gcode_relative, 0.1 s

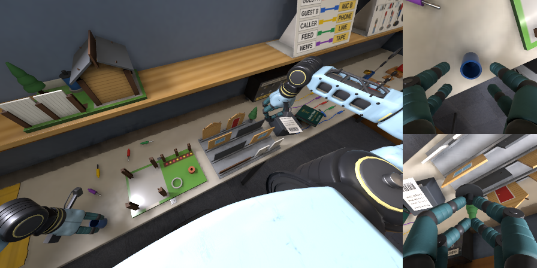R 365 -496 981, 19 -11 -98, 50 86 0, 8, tips 18 -12 131, 19 11 131, -19 7 130, -19 -5 130. L 312 319 842, 0 0 -100, -50 -86 0, 55, tips 19 35 131, 19 -36 131, -19 -36 131, -19 36 131. Base. Head -26 54. Camera 117 -33 1412, 52 -26 -81, -44 -90 0

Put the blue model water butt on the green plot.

T1 G91 G1 X0.0 Y0.0 Z0.0 A0.0 B0.0 C0.0 S0.0
T2 G91 G1 X-1.3 Y-0.3 Z-7.3 A0.0 B0.0 C0.0 S48.4
T2 M100 (thumb) 0.0 -5.2 0.0
T2 M100 (index) 0.0 5.4 0.0
T2 M100 (middle) 0.0 5.4 0.0
T2 M100 (ring) 0.0 -5.4 0.0
